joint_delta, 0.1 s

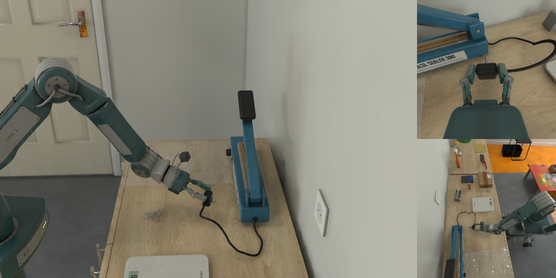R joints -24 39 111 -134 45 -22, 632 158 97, 91 -15 -38, -17 -99 -1, 39. Base. Camera 755 -975 916, -9 87 -49, 100 9 -1

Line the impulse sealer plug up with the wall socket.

R500476503517486477461
